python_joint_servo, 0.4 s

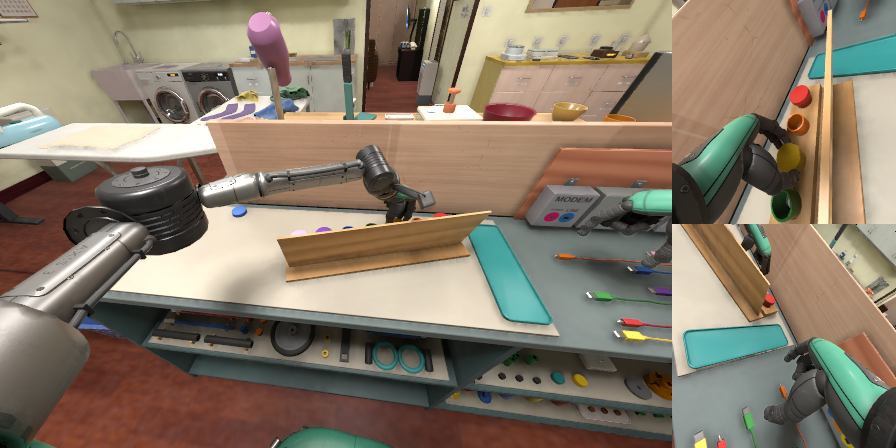R joints 89 80 -76 85 113 -65 -45, 531 -423 139, 0 0 -100, 72 70 1, 52, tips 15 1 124, 15 93 126, 6 44 74, -10 40 66, -22 40 59. L joints 91 21 -89 81 63 -55 31, 607 -38 67, 2 3 -100, -82 58 0, 40, tips 16 -18 124, 24 -73 125, 6 -73 125, -10 -43 56, -22 -42 51. Torso joints 210. Base. Head 12 34. Camera 159 18 464, 71 17 -68, 20 -98 -3
right.servo_j([1.547, 1.395, -1.330, 1.477, 1.977, -1.133, -0.784])
right.gripper.move(0.052)
right.move_thumb(0.015, 0.001, 0.124)
right.move_index(0.015, 0.093, 0.126)
right.move_middle(0.006, 0.044, 0.074)
right.move_ring(-0.010, 0.040, 0.066)
right.move_little(-0.022, 0.040, 0.059)
left.servo_j([1.592, 0.366, -1.555, 1.413, 1.097, -0.953, 0.542])
left.gripper.move(0.040)
left.move_thumb(0.016, -0.018, 0.124)
left.move_index(0.024, -0.073, 0.125)
left.move_middle(0.006, -0.073, 0.125)
left.move_ring(-0.010, -0.043, 0.056)
left.move_little(-0.022, -0.042, 0.051)
torso.move(0.210)
base.move(0.000, 0.000, 0.000)
head.move(0.202, 0.586)

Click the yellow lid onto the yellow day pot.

right.move_little(-0.021, 0.040, 0.059)
left.servo_j([1.591, 0.368, -1.550, 1.407, 1.118, -0.945, 0.500])
left.gripper.move(0.043)
left.move_thumb(0.016, -0.016, 0.124)
left.move_index(0.024, -0.075, 0.125)
left.move_middle(0.006, -0.075, 0.125)
left.move_little(-0.021, -0.042, 0.051)
